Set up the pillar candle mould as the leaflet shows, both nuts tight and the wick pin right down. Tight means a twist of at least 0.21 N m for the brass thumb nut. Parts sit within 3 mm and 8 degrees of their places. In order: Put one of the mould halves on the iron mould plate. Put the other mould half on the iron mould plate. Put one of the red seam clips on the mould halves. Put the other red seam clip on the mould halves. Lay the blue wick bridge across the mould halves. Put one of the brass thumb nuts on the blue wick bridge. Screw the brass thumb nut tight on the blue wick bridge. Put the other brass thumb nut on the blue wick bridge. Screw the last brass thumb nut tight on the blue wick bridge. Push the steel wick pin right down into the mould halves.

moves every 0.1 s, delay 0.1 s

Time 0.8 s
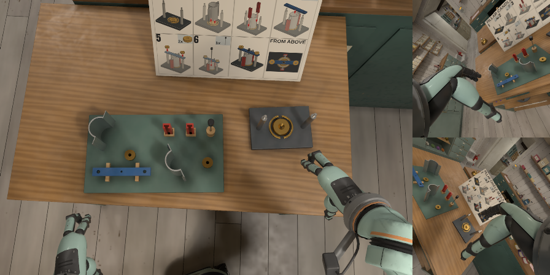C577 R550653263500600500469500595081t513490603i518589604m503590605e602632185 L451655238500600500531501405081t513510603i518411604m503410605e396622176

R499479499e497472495 L499480499501500500500e503478495
R499479498e497473495 L499479499e503478495
R499478498e496473496 L499478498e504479495
R500479499e496474496 L499480498e503480496
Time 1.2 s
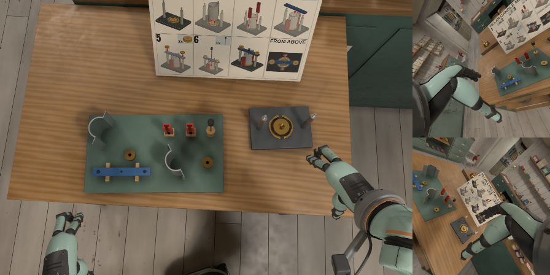C577 R550644263500600500469500595081t513490603i518589604m503590605e600619183 L451645239500600501531501405081t513510603i518411604m503410605e398612173

R500480499e497475497 L499480499e503480497
R499479499e497474497 L499479499e504480497
R499478499e496474497 L499479499e504479497
R499478499e496475497 L499479499e503480497
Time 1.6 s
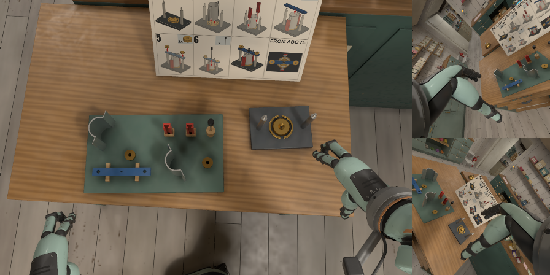C577 R550635263500600500469500595081t513490603i518589604m503590605e598607182 L451637239500600501531501405081t513510603i518411604m503410605e399602170

R499480499e496476498 L499480499500500500500e503481498
R499480499e497477498 L499481499e503481498
R499480499e497477499 L499480499e503481498
R499480499e497477499 L499479499e503481498
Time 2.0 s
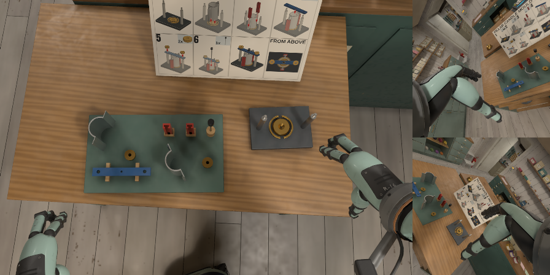C577 R550626264500600500469500595081t513490603i518589604m503590605e597596180 L451628239500600501531501405081t513510603i518411604m503410605e401593169

R499480499e497477499 L499481499500500500500e502481498
R499481499e498478500 L498482499e502481499
R499484499500500500500e499479500 L498485499e501482499
R499489499e499483501 L499489499e501486500
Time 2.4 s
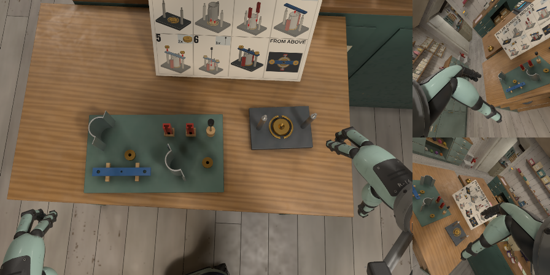C577 R549619264500600500469500595081t513490603i518589604m503590605e596586180 L451620239500600500531501405081t513510603i518411604m503410605e402584168

R498494499e499492501 Le501493501
L499498500
hold
hold
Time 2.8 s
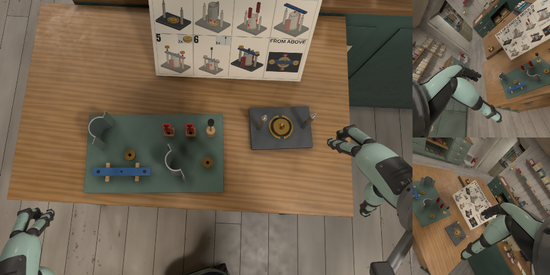C577 R549617264500600500469500595081t513490603i518589604m503590605e596582180 L451619240500600500531500405081t513510603i518411604m503410605e402581168

hold
R500497497
B504500500
B514500500
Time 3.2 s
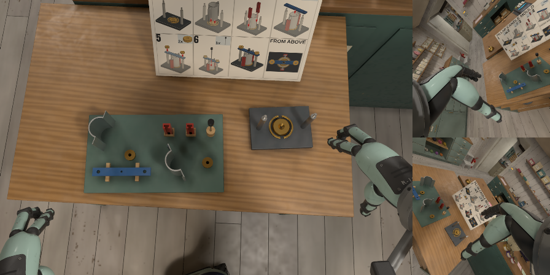C577 R549617264500600500469500595081t513490603i518589604m503590605e596582180 L451619240500600501531501405081t513510603i518411604m503410605e402581168

B527500501
L497501506499500499500 B538500501
L495503510 B547500501
B554500501
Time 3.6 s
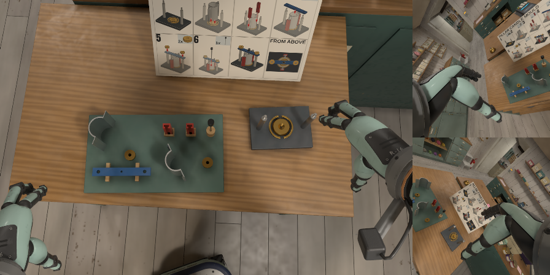C577 R544617279500600500468499595081t513490603i518589604m503590605e590582196 L446618254500600500532500405081t513510603i518411604m503410605e397581183

B558500501
B557500501
B554499501
B548499501
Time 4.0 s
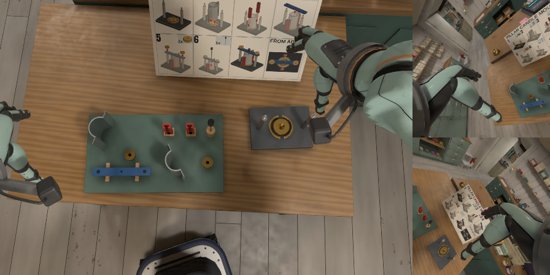C577 R536617302500600500468500595081t513490603i518589604m503590605e584582214 L438619277500600500532500405081t513510603i518411604m503410605e390581201

B539500501
B529500501
B516500500
hold
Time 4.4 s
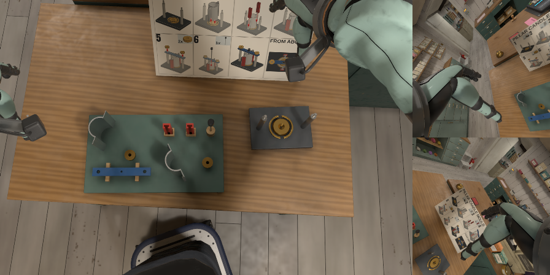C577 R531617317500600500468500595081t513490603i518589604m503590605e579582231 L433619292500600500532500405081t513510603i518411604m503410605e385580217

hold
hold
hold
hold
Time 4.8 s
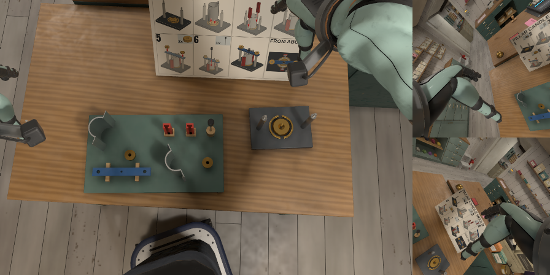C577 R532616315500600501468499595081t513490603i518589604m503590605e579582232 L434618290500600501532501405081t513510603i518411604m503410605e384580218

hold
hold
hold
hold
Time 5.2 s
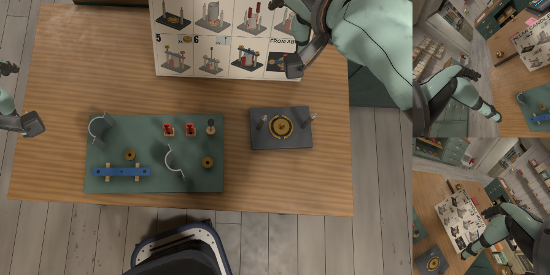C577 R531617317500600500468500595081t513490603i518589604m503590605e578582232 L433619292500600500532500405081t513510603i518411604m503410605e384581219

hold
hold
R499497501502500501500
R498493504505499502500
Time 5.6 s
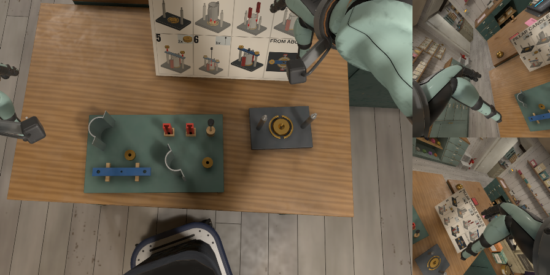C577 R532617316500600501468499595081t513490603i518589604m503590605e579582232 L433618291500600500532500405081t513510603i518411604m503410605e384581219

R498488506508497503500
R499484507512496505500e510507497
R500481508516496507500e513510496
R501480509518496508500e515513497
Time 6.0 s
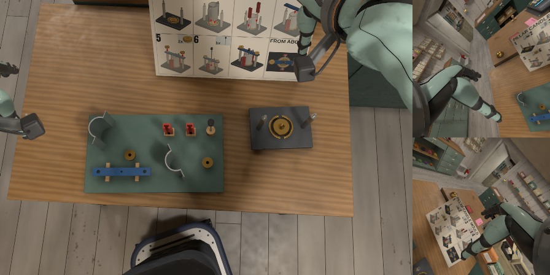C577 R531612320493599515464483592081t513490603i518589604m503590605e582584231 L433619291500600500532500405081t513510603i518411604m503410605e384581219

R502482511519495508500e516516499
R502484514520494509500e517520501 L499499499
R501487515521493510500e517523503
R498489514523492511500e517527505
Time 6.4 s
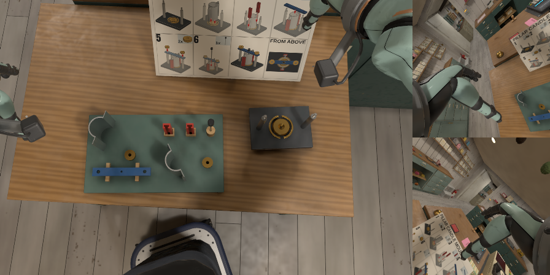C577 R532604327478588542461453579081t513490603i518589604m503590605e589592231 L433619291500600500532500405081t513510603i518411604m503410605e384581219

R492490511525491511500e516530508
R485494507525488511500e513531512
R477502502524486512500e510533517
R471514499523484512500e507536521
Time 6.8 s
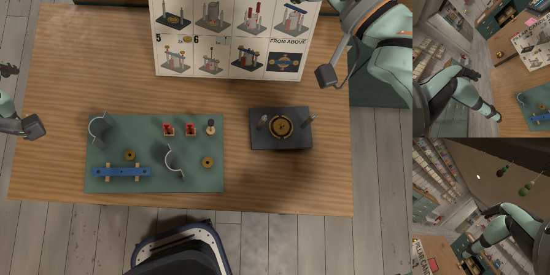C577 R527601333457563565462422550081t513490603i518589604m503590605e595604234 L433619291500600500532500405081t513510603i518411604m503410605e384581219

R465528497524483505500e502538526
R462534499531487492500e496538531
R463531504540492480500e490534533
R462527505546496472500e485528533
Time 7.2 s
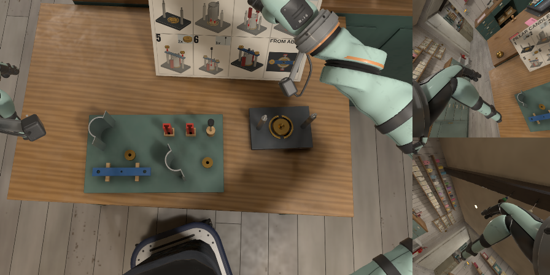C577 R510613335444530577448415495081t513490603i518589604m503590605e595623249 L433619291500600500532500405081t513510603i518411604m503410605e384581219

R457526502549497468500e481522532
R450526498552496467500e476518533
R443527492555494468500e472516533
R438528486557491469500
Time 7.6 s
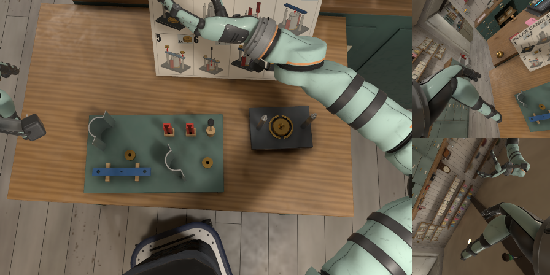C577 R492623336446497584422465448081t513490603i518589604m503590605e588631259 L433619291500600500532500405081t513510603i518411604m503410605e384581219

R434530479559488470500
R433533472561485471500
R435535467562481473500
R439538464563477475500
